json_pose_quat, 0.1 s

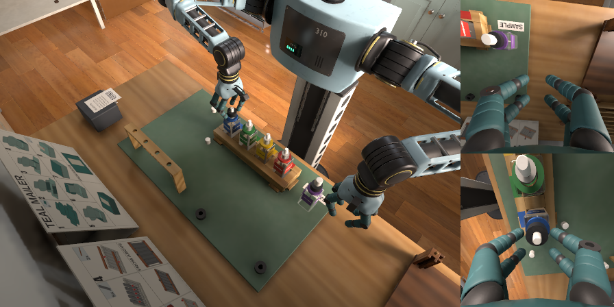R 322 -118 947, 0 0 -100, 99 -13 0, 39, tips 18 -27 131, 19 28 131, -19 27 131, -19 -27 131. L 410 363 1025, 0 0 -100, -9 100 0, 24, tips 18 20 131, 19 -20 131, -19 -20 131, -19 20 131. Base. Camera 793 360 1659, -40 -40 -83, -71 70 1
{"right": {"position": [0.322, -0.118, 0.947], "rotation": [0.000, 0.752, 0.659, -0.002], "gripper": 0.039, "thumb": [0.018, -0.027, 0.131], "index": [0.019, 0.028, 0.131], "middle": [-0.019, 0.027, 0.131], "ring": [-0.019, -0.027, 0.131]}, "left": {"position": [0.410, 0.363, 1.025], "rotation": [0.001, 0.044, -0.999, -0.001], "gripper": 0.024, "thumb": [0.018, 0.020, 0.131], "index": [0.019, -0.020, 0.131], "middle": [-0.019, -0.020, 0.131], "ring": [-0.019, 0.020, 0.131]}, "base": [0.000, 0.000, 0.000]}

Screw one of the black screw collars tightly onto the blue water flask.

{"right": {"position": [0.328, -0.118, 0.948], "rotation": [0.000, 0.632, 0.775, -0.003], "index": [0.019, 0.027, 0.131]}}
